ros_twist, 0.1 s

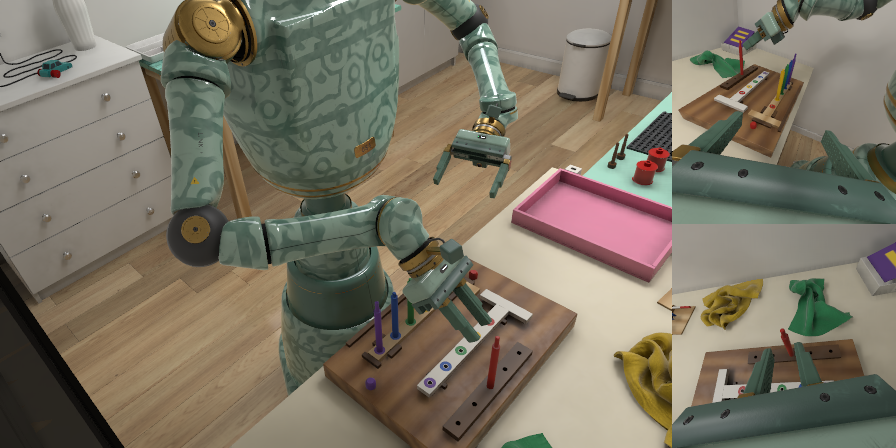R 526 -166 935, 72 8 -69, 12 -99 0, 30. L 302 129 945, 22 -89 -39, -97 -24 0, 110. Base. Camera 799 -661 1588, -59 51 -62, 70 71 -9

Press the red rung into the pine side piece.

right_twist: {linear: {x: 0.030, y: -0.004, z: -0.023}, angular: {x: 0.00, y: 0.00, z: 0.00}}
right_gripper: {position: 0.030}
left_twist: {linear: {x: 0.000, y: 0.000, z: 0.000}, angular: {x: 0.00, y: 0.00, z: 0.00}}
left_gripper: {position: 0.110}
cmd_vel: {linear: {x: 0.000, y: 0.000}, angular: {z: 0.00}}
